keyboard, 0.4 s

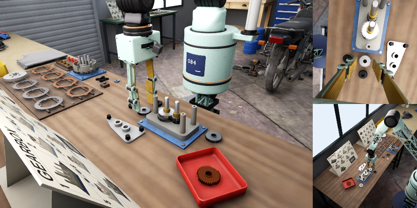R -60 375 667, 0 100 0, -69 0 -72, 61. Base. Camera 1245, -2 50 86, 100 3 0

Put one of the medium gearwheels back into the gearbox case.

> f10
